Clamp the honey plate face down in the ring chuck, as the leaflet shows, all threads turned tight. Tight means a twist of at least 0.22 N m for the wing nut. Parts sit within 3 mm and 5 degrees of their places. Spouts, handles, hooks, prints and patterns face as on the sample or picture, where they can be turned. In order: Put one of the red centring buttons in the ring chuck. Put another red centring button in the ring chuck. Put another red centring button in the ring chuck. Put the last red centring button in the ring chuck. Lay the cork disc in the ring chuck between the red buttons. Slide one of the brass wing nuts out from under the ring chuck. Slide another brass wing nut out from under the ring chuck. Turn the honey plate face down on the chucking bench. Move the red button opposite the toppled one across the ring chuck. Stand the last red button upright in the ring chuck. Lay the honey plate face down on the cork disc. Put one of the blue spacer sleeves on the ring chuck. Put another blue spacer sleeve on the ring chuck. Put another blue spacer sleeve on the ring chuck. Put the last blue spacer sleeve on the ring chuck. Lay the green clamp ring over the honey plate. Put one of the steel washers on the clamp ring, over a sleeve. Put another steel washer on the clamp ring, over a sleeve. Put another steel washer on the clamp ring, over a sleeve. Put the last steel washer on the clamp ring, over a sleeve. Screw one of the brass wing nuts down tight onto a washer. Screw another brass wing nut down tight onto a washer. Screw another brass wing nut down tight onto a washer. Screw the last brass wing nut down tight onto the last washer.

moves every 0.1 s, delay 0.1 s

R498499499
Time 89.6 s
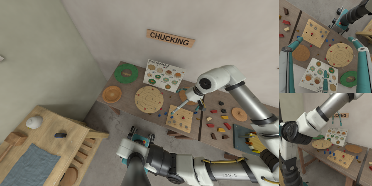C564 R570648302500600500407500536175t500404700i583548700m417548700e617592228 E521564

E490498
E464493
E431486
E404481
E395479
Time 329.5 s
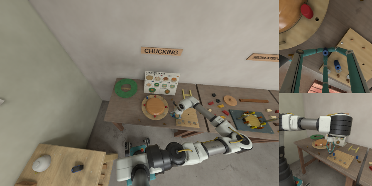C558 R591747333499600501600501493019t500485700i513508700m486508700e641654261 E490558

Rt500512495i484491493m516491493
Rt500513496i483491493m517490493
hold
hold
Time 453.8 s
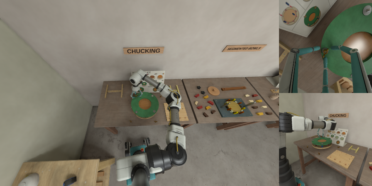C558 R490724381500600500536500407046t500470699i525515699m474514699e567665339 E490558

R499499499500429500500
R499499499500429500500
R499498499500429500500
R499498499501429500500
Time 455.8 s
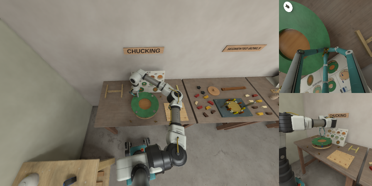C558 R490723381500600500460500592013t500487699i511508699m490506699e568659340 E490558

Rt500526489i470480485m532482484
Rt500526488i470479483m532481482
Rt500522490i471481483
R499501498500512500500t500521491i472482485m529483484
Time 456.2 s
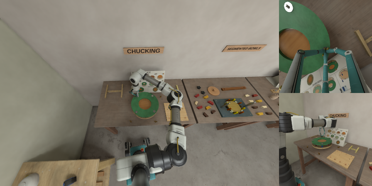C558 R490722382500600500460500592003t500493696i507506697m494504697e568659340 E490558

R499501498500534500500m528483485
R499501498500555500500
R499501498500569500500t500520492i473483486m528484485
R499501498500575500500
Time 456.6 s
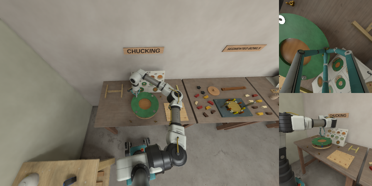C558 R490722382500600500495500600003t500492696i507506697m494504697e568659340 E490558

R499501498500577500500t500519492i474483486m527484486
R499501498499577500500
R498501499499577500500
R498501499500577500500i474484487m525485487
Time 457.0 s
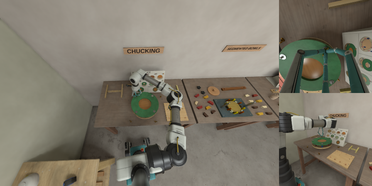C558 R490722381500600500569500572003t500492697i507505697m494504697e568660340 E490558

R498501499500577500500
R498501499500577500500
R499501499500578500500
R499501499500578500500
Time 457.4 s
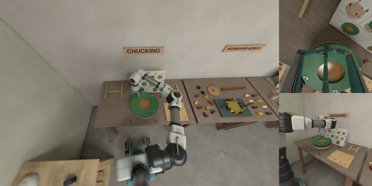C558 R489722381500600500600500498003t500492697i507506697m494504697e567661340 E490558

R499501500500578500500
R499501500500577500500
R499501500501577500500
R499501500501577500500
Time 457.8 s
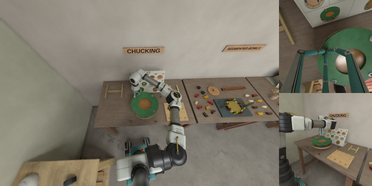C558 R489722381500600500566500425003t500492697i507506697m494504697e567662340 E490558

R500501500501578500500
R500501500500578500500t500518493i475484487
R500501500500578500500e499511499
R500501500500577500500
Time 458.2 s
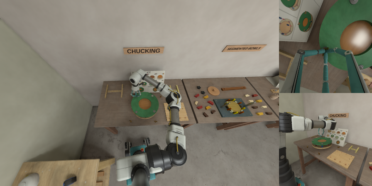C558 R489722381500600500490500401003t500492697i507505697m494504697e567664340 E490558

R501501499500577500500
R501501499500577500500
R501501499500578500500
R501501499500578500500
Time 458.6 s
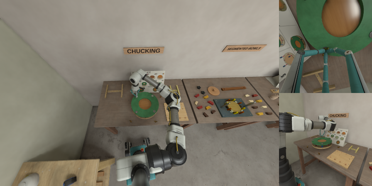C558 R489722382500600500420500440003t500492697i507505697m494504697e567666339 E490558

R501501498500578500500
R500501498500565500500t500514494i479487489m520487489
R500501498t500500499i494495497m505496497
R500501498499519500500t500484502i512505501m487507501
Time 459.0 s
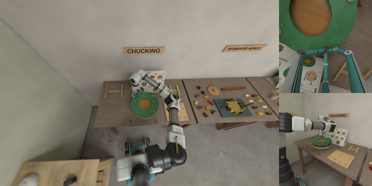C558 R490722382500600501401499513003t500492697i507506697m494504697e566668339 E490558

R500501498500504499500t500478503i518509502m481511502
R501501498500493499500t500476504i522512503m478512503
R500500499500483500500t500490501i513507502m489506502
R499499499500469500500t500499500i503502500
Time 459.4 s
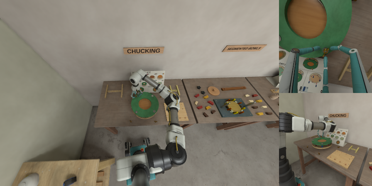C558 R490723381500600500402500519047t500469700i525515699m475515699e566669339 E490558

R499498499500453500500i499499500m501500500
R499498499500441500500i498499500
R499498499500433500500
R499499499500430500500
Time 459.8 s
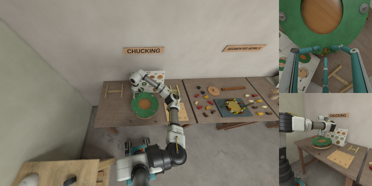C558 R490722381500600500405500470047t500470699i526515699m474515700e566668339 E490558

R499499499501429500500
R499499498501429500500
R500499498501429500500
R499499499500429500500
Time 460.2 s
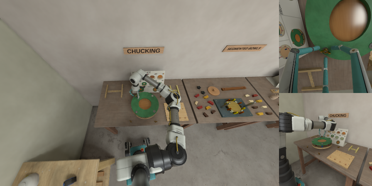C558 R490723381500600500452500412047t500470699i526515699m474515700e567666339 E490558

R499499499500429499500
R499499499500429499500
R499499498500429500500
R500498499500429500500
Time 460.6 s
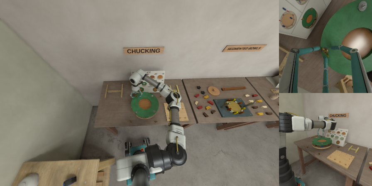C558 R490723381500600500527500404047t500470699i526515699m474515700e567664339 E490558

R500499499500429500500
R499499499501429500500
R499499499501429500500
R499499498500429500500
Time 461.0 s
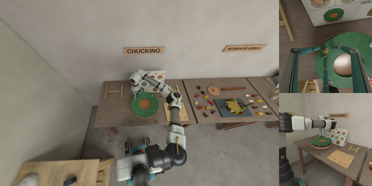C558 R490723381500600500586500450047t500470699i526515699m474515700e567663339 E490558

R499499498500429500500
R499499499500429500500
R499498499500429500500
R499498499500429500500
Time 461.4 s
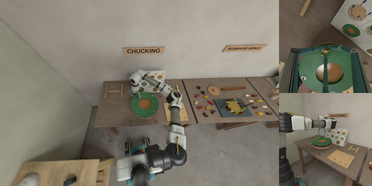C558 R490723381500600500597500524047t500470699i526515699m474515700e568661339 E490558

R499498499500429500500
R499499499500429500500
R499499499500429500500
R499499499500429500500
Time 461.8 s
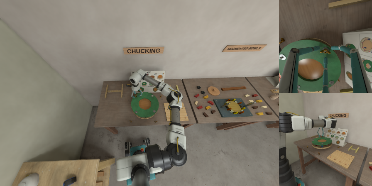C558 R490723381500600500553500585047t500470699i526515699m474515700e568660340 E490558

R499499499500429500500
R500499498500436500500t500505500i495497500m505497500
R500499498500449500500t500511500i491494500m510494500
R500499498501466500500t500512500i490494500m510494500
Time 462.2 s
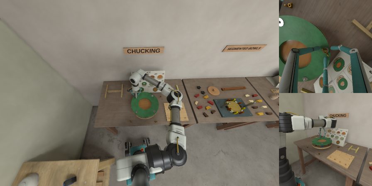C558 R490723381500600500482500598041t500473699i523514699m477514700e568659340 E490558

R499499499501481500500t500512500i490494500m510494500
Rt500503499i495498499m505497499
Rt500512496i484491494m517490494
Rt500522491i472484487m530483486
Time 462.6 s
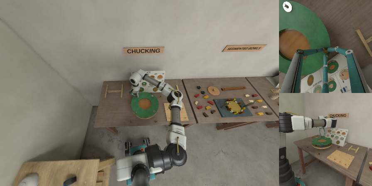C558 R490723381500600501461499592018t500485699i512507699m486507700e568659340 E490558

Rt500529488i465480482m537480481
Rt500519493i475485488m525489489
R499501499499513500500t500513496i480489491m521491491
R499501499499535500500t500514495i479488490m522490490
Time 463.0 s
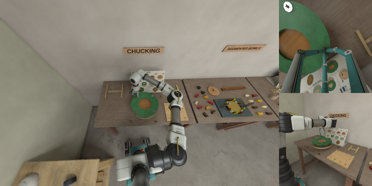C558 R489722382500600501460499592004t500493696i508504697m492502697e568659340 E490558

R499501499499556500500t500515494i478487489m523489489
R499501498500569500500i476487488m524488488
R499501498500574500500t500517493i474486487m525488487
R499501498500576500500t500518493i473485487m527487487
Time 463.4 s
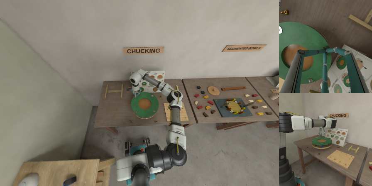C558 R489722382500600500515500599004t500493696i508504697m492502697e568659340 E490558

R499501499500577500500t500519492i472485486m528486486
R499501499500578500500i471484485m529486485
R498501499500578500500
R499501499500577500500m528486486
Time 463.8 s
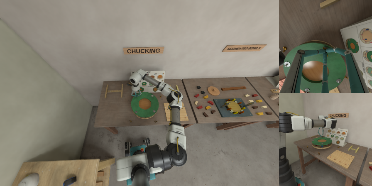C558 R490722382500600501583500556003t500493696i508504697m492502697e568660340 E490558

R499501499500577500500i472485486
R499501500500577500500
R499501500500578500500m527487486
R499501500500578500500
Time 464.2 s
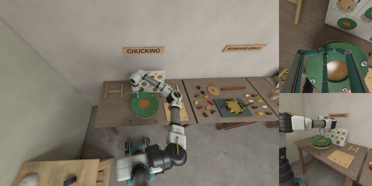C558 R489722381500600501597500478003t500493696i508504697m492502697e567661340 E490558

R499501500500578500500
R500501500500577500500
R500501500500577500500
R500501499500577501500
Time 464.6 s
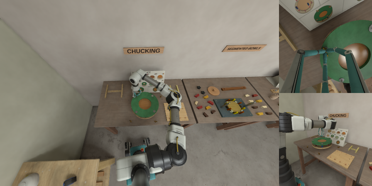C558 R489722381500600500550500413003t500493696i508504697m492502697e567663340 E490558

R500501499500578501500
R500501499500578500500
R500501499500578500500
R500501499500578500500
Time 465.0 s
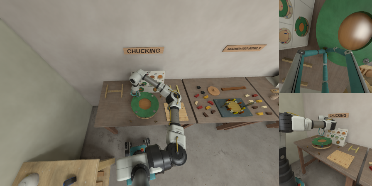C558 R489722382500600500470500405003t500493696i508504697m493502697e567664340 E490558

R501501499500577500500e499512499
R501501499500577500500
R500501498500577500500
R500501498500578500500
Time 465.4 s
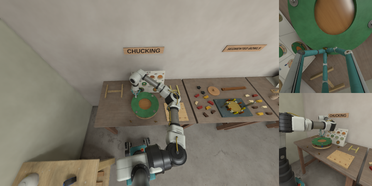C558 R490722381500600500409500458003t500493696i508504697m492502697e566666339 E490558

R500501498500565500500t500514494i476487489m523489489
R500501498500542500500t500500499i492496496m507498496
R500501498500519500500t500484502i510507501m489509501
R500501498500504500500t500478503i517511502m482513502
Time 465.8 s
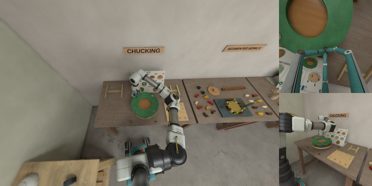C558 R490722381500600500402500520004t500493696i509504697m493502697e566669339 E490558

R500501498500493500500t500475504i520513503m479515503
R499500498500483500500t500488502i512507502m487508502
R499499499500469500500t500498501i503502501m497502501
R499498499500454500500t500502500m501499500
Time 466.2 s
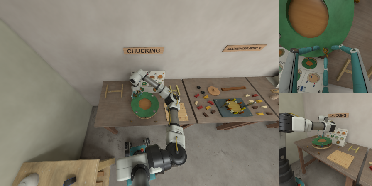C558 R490723381500600500401500512051t500468700i527516700m473516699e566669339 E490558

R499498499500441500500
R499499499500434500500m501499500
R500499499501430499500
R500499499501429500500
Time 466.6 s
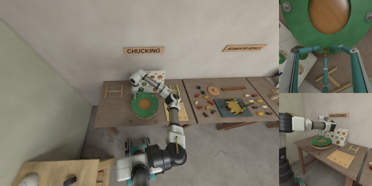C558 R490723381500600500412500452047t500470700i526515700m474515699e566667339 E490558

R500499498500429500500
R499499498500429500500
R499499499500429500500
R499499499501429500500
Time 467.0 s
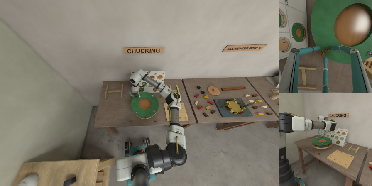C558 R490723381500600500470500405047t500470700i526515700m474515700e567665339 E490558

R499499499501429500500
R499499498501429500500
R499498499500429499500
R499498499500429499500
